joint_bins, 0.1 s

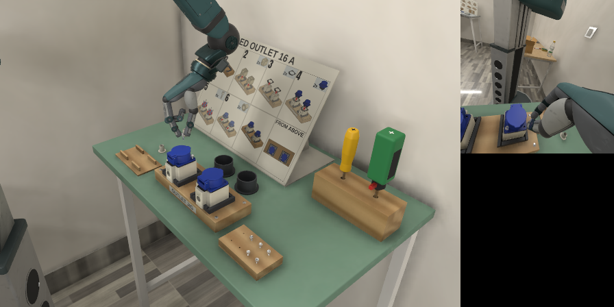R joints 66 74 69 77 -144, 214 -422 130, -38 -2 -93, 7 100 -5, 0, tips 15 36 124, 16 56 125, 7 44 73. Torso joints 838. Base. Camera -639 -424 608, 84 -11 -54, -13 -99 1

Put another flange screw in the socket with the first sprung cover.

129 131 125 127 127 0 128 128 128 128 128 128 128 128 128 128 128 128 128
